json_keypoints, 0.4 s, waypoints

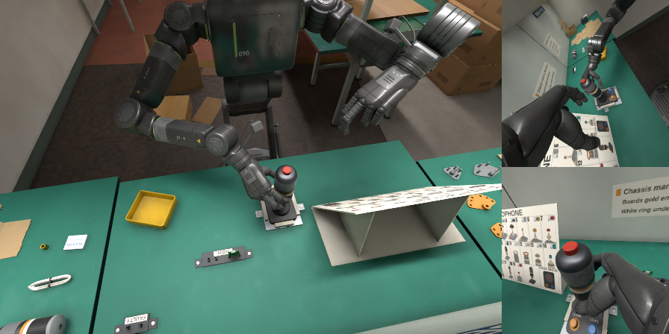R 513 0 135, 0 70 -71, 100 0 0, 63, tips 15 7 124, 24 85 126, 6 86 125, -9 40 66, -22 39 59. L 460 192 320, -1 0 -100, -27 96 0, 75, tips 15 -2 124, 23 -92 125, 6 -92 125, -10 -40 66, -22 -39 59. Base. Camera 854 -130 734, -59 7 -81, 16 99 -2
{"right": {"points": [512.7, -84.6, 220.2, 471.2, 0.0, 135.0, 554.4, -0.4, 134.7], "thumb": [15.1, 7.5, 124.1], "index": [24.1, 85.4, 125.6], "middle": [5.8, 86.0, 125.0], "ring": [-9.5, 40.1, 65.7], "little": [-21.6, 38.8, 59.3]}, "left": {"points": [460.8, 192.5, 440.4, 447.1, 238.0, 320.4, 473.3, 146.2, 320.5], "thumb": [14.7, -1.5, 124.5], "index": [23.3, -91.8, 125.2], "middle": [5.9, -92.2, 125.4], "ring": [-10.1, -40.1, 65.7], "little": [-21.7, -39.4, 59.4]}, "base": [0.0, 0.0, 0.000]}

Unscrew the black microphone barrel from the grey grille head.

{"right": {"points": [462.8, -67.0, 220.0, 481.1, 25.6, 135.0, 547.1, -25.5, 134.5], "thumb": [14.6, 7.2, 123.9], "index": [24.1, 85.2, 125.6], "middle": [5.9, 85.9, 125.0], "little": [-21.3, 39.0, 58.6]}, "left": {"points": [460.8, 193.2, 440.4, 447.1, 238.8, 320.3, 473.4, 146.8, 320.5], "thumb": [14.8, -1.3, 124.4], "index": [23.3, -92.0, 125.2], "middle": [5.8, -92.4, 125.4], "ring": [-10.2, -40.2, 64.9], "little": [-21.3, -39.3, 58.6]}, "base": [-0.4, 0.4, 0.000]}
